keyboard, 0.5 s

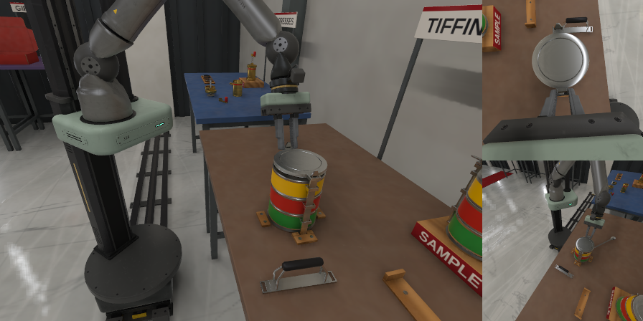R 123 261 561, 11 92 -39, -97 1 -25, 23. Base. Camera 428, 2 48 87, 100 -4 0

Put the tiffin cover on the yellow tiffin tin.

> f10 z13
